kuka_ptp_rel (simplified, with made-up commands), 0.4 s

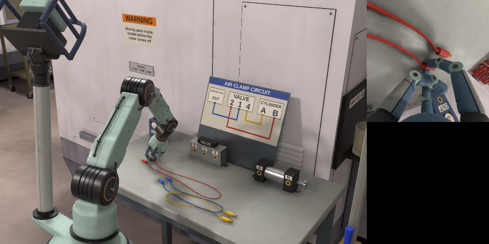R joints -16 40 90 36 39 -96, 528 261 14, 4 43 -90, 9 90 43, 19, tips 0 29 102, 12 1 142, -12 1 142. Torso joints 278. Base. Camera -734 -939 958, 72 57 -40, 62 -78 -1

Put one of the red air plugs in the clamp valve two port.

PTP_REL {A1 -0.05, A2 -0.67, A3 0.18, A4 -0.43, A5 0.34, A6 1.11}
GRIP(4.1)
SET_thumb({thumb_x 0.0, thumb_y -0.1, thumb_z -0.9})
